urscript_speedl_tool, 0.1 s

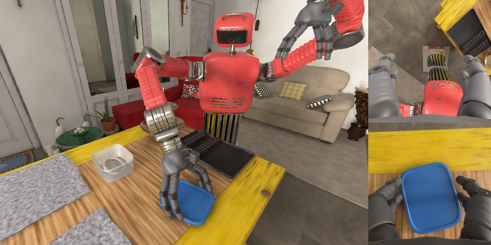R 25 386 326, 36 87 -35, -69 0 -72, 104, tips 19 -60 147, 18 59 147, -18 66 145, -18 -66 145. L 407 28 614, 0 100 -1, -100 0 -3, 126, tips 18 74 147, 18 -74 147, -18 -74 147, -18 74 147. Camera 410, 1 43 91, 100 -1 0

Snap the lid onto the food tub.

speedl(in_tool([-0.037, -0.004, -0.019, 0.05, -0.04, -0.02]), a=5) # right
rq_move(42) # right
set_thumb([0.000, 0.000, 0.000]) # right
set_index([0.000, 0.000, 0.000]) # right
set_middle([0.000, -0.022, 0.005]) # right
set_ring([0.000, 0.012, 0.005]) # right
speedl(in_tool([0.000, 0.000, 0.000, 0.00, 0.00, 0.00]), a=5) # left
rq_move(0) # left
set_thumb([0.000, 0.000, 0.000]) # left
set_index([0.000, 0.000, 0.000]) # left
set_middle([0.000, 0.000, 0.000]) # left
set_ring([0.000, 0.000, 0.000]) # left
